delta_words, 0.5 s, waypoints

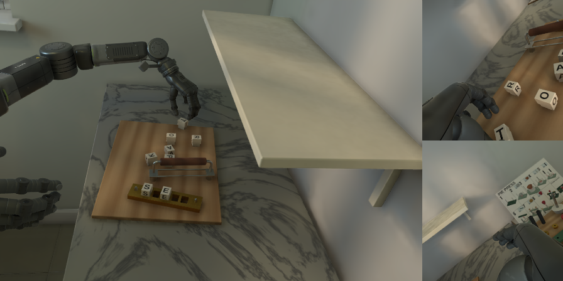R -215 342 373, 51 35 79, 84 1 -55, 96, tips 15 -12 123, 21 106 124, 4 106 125, -13 107 122, -28 104 102. L -15 619 1023, 10 99 -14, -87 15 47, 39, tips 15 -20 124, 24 -74 125, 7 -74 126, -10 -40 66, -21 -39 59. Base. Camera 691, 7 57 82, 99 -13 0

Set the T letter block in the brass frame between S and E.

R left 1 tipaway 0 L down 2 away 4 cw 1 close 1t500500500i500500500m500500500r500500500l500500500 B500500500
